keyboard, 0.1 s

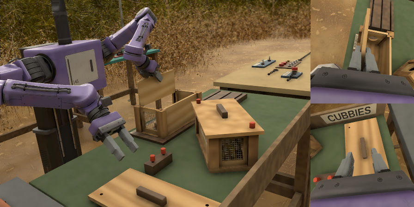R -114 376 732, 57 67 -47, -63 -1 -77, 46. L -10 302 1311, 46 69 56, 77 0 -63, 13. Base. Camera 528, -3 31 95, 100 8 0

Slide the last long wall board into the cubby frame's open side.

L> f5 x13
